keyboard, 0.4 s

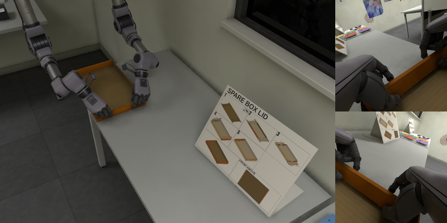R -281 1018 1151, 29 94 19, 66 -5 -75, 9, tips 16 29 124, 22 62 125, 5 44 70, -11 41 62, -27 39 56. L -164 1018 1220, -31 94 -15, -30 6 95, 9, tips 16 -29 124, 22 -63 125, 5 -44 69, -11 -41 61, -27 -38 55. Camera 1786, 0 66 75, 100 0 0

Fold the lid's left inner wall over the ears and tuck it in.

R> d12 s7 x9 thumb 0 5 -1 index -1 -4 -2 middle 0 0 -1 ring 0 0 -1 L> d13 f1 s7 x9 thumb 0 -3 -2 index -1 3 -2 middle 0 0 -1 ring 0 0 -2 little 0 0 -2
